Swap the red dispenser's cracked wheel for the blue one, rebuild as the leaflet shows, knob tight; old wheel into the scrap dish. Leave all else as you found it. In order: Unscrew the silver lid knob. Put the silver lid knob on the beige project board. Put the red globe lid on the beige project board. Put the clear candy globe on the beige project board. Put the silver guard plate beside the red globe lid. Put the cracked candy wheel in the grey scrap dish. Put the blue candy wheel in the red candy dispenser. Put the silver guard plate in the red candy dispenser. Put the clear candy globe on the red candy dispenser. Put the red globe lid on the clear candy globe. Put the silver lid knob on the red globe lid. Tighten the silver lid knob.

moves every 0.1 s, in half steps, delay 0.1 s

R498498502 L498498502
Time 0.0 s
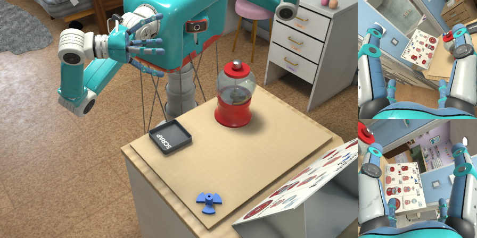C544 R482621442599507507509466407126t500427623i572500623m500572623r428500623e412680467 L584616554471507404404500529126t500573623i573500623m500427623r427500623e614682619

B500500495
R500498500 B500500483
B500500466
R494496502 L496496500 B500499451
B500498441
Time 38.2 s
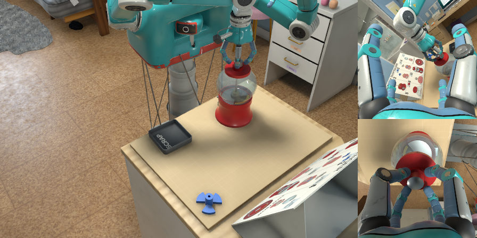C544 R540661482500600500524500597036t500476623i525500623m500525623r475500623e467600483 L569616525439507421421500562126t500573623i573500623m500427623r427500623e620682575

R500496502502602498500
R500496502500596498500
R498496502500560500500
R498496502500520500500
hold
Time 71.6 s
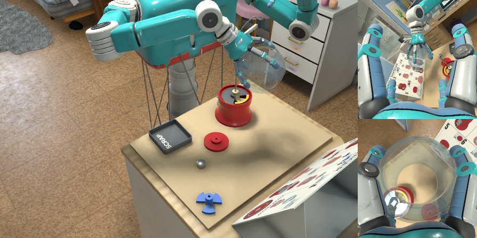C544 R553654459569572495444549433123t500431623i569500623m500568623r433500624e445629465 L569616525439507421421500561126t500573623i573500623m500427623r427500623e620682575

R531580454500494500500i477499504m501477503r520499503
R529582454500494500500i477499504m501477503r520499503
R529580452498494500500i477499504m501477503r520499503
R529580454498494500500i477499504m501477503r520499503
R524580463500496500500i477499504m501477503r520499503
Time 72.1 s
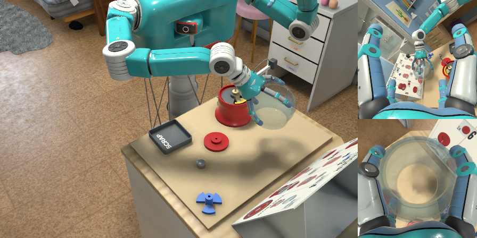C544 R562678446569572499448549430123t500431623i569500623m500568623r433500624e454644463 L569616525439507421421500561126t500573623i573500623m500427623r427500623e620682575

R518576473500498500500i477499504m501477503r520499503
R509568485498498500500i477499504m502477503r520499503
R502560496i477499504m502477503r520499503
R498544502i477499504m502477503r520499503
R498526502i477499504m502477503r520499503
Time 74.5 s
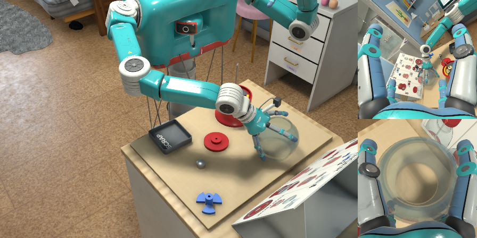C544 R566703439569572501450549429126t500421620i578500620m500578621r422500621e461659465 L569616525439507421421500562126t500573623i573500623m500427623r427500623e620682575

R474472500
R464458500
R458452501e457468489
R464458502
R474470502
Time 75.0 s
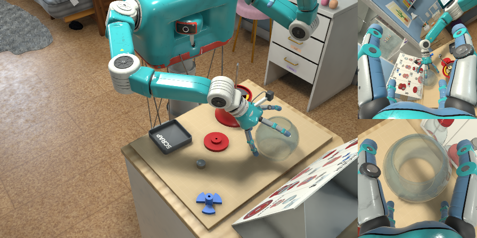C544 R559695439569572501450549429126t500421620i578500620m500579620r421500620e453654463 L569616525439507421421500562126t500573623i573500623m500427623r427500623e620682575

R486484503
hold
hold
R498498500
R496496502t500510503i490500503m500489503r511500503
R488482505t500519503i482500503m500481503r518500503
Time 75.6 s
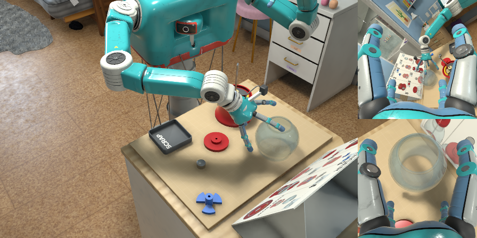C544 R555691439569572501450549428126t500421620i578500620m500579620r421500620e449652463 L569616525439507421421500562126t500573623i573500623m500427623r427500623e620682575

R479464511500502500500m500483502r517500502
R476444529500504498500i487500500m500488500r514500500
R475430545500504498500t500505500i489500500m500489500r512500500
R472428558500506498500t500503500i489500500m500488500r513500500
R470432568500506498500t500503500i488500500m500488500r513500501
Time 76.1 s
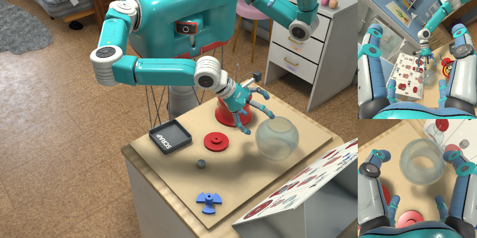C544 R550681445570572499449549430105t500440623i558500623m500558623r443500623e442645462 L569616525439507421421500562126t500573623i573500623m500427623r427500623e620682575

R467444576500506498500t500504500i488500500m500489500r513500500
R465454582500506498500t500507500i488500500m500488500r512500500
R463462586502506500500t500509500i488500500m500488500r512500500
R464472588502506500500t500511500i490500500m500490500r505500500
R474496589500508498500t500511500i495500500m500495500r505500500
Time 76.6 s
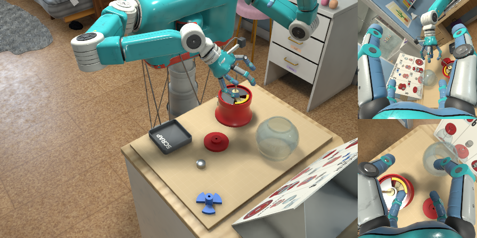C544 R541667465570571495445550433079t500448623i541500623m500541623r461500623e431635464 L569616525439507421421500562126t500573623i573500623m500427623r427500623e620682575

R487526581500510498500t500510500i496500500m500496500e502494500
R505552552500508498500t500508500i499500500m500499500r501500500
R521564523500506498500t500503499i492500498m500492498r507500498
R522558507502504500500t500503500i499500500m500499500r501500500
R516540501502504500500t500503499i496500499m500496499r504500499
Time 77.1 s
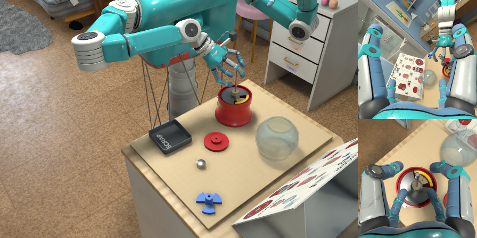C544 R540675482571570489441550437059t500462623i534500623m500534623r466500623e433637464 L569616525439507421421500562126t500573623i573500623m500427623r427500623e620682575

R508518500t500508498i492500498m500492498r508500498
Rt500501500i500500501m500500501r501500500
Rt500501501i504500501m500504501r496500501
hold
R498500502
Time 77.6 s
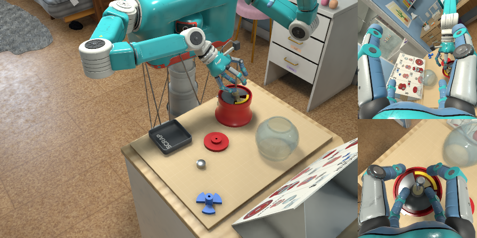C544 R542681482571570488440551439051t500466623i530500623m500530623r470500622e436641463 L569616525439507421421500562126t500573623i573500623m500427623r427500623e620682575

R500516500
R500532498
R500536498
R500530500
R500516502
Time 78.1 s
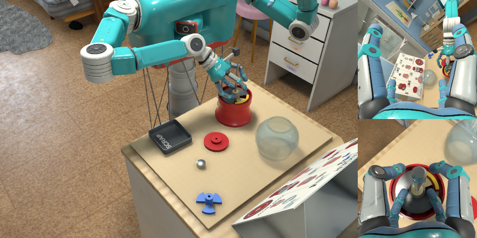C544 R542687481571570488440551439055t500466623i534500623m500534623r466500623e436645463 L569616525439507421421500562126t500573623i573500623m500427623r427500623e620682575

hold
hold
hold
R500504500t500509500i492500500m500492500r507500501
R500506500t500503499i497500499m500498499r501500500
R500506500t500506498i491500498m500492498r507500499
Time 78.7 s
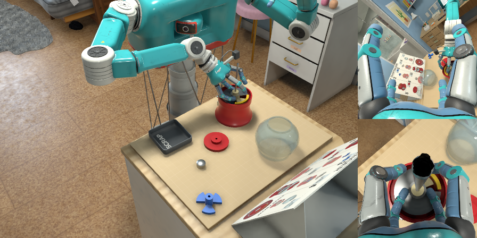C544 R542689482571570488440551439047t500470624i531500623m500530623r470500623e437646463 L569616525439507421421500562126t500573623i573500623m500427623r427500623e620682575

Rt500507497i489500496m500489496r510500496
R500504500t500508497i487500496m500486496r513500496
R500504500t500506498r512500496
Ri495500498
R500502500i499500500
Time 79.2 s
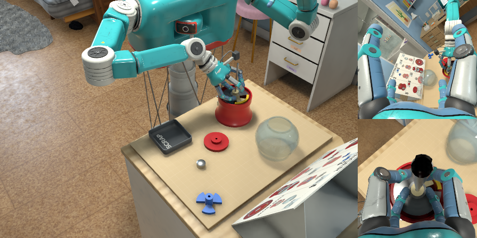C544 R542690482571570488440551439036t500478620i518500619m500528622r473500622e437647463 L569616525439507421421500562126t500573623i573500623m500427623r427500623e620682575

R500490500e500488500
R500474500
R500446502
R498426504m500488496
R498410502
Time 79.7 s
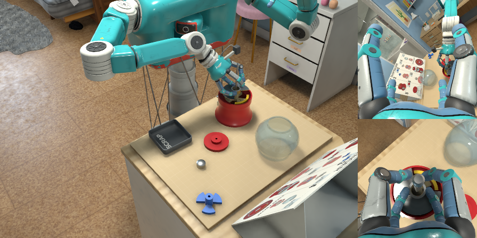C544 R542682481571570488440551439035t500479620i518500619m500528622r472500622e436642463 L569616525439507421421500562126t500573623i573500623m500427623r427500623e620682575

R498402502
R498400502e499440512
R500406504
R500424502
R498446502
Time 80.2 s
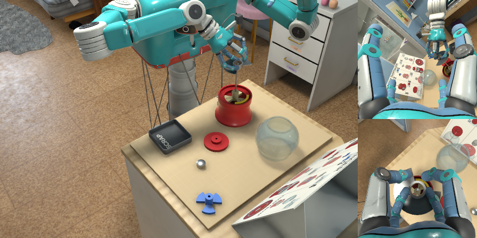C544 R542657482571570488440551438035t500479620i518500619m500528622r472500622e436628465 L569616525439507421421500562126t500573623i573500623m500427623r427500623e620682575

R498470502
hold
hold
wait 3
R500500500
hold
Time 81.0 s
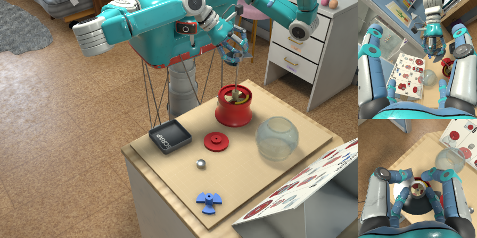C544 R542652482571570488440551439035t500479620i518500619m500528622r472500622e436625466 L569616525439507421421500562126t500573623i573500623m500427623r427500623e620682575

hold
hold
hold
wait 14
R495490482500504498500
R493486455500510498500
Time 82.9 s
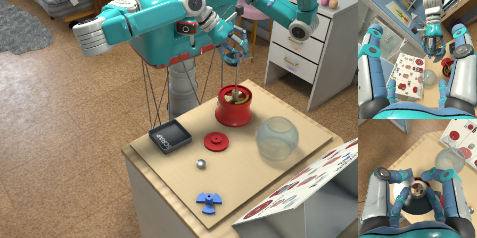C544 R542653481571570488440551439035t500479620i518500619m500528622r472500622e436625466 L569616525439507421421500562126t500573623i573500623m500427623r427500623e620682575

R490492429500516500500
R487502413500520500500
R486522407500522500500
R487542411498524500500
R489558417498524500500e492524496
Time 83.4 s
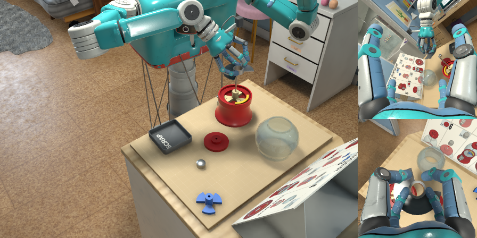C544 R540654461568570478431551449035t500479620i518500619m500528622r472500622e432628466 L569616525439507421421500562126t500573623i573500623m500427623r427500623e620682575

R491568423500522500500
R489570425500522500500
R488572427500522500500
R490572427498520500500
R490570427498520500500
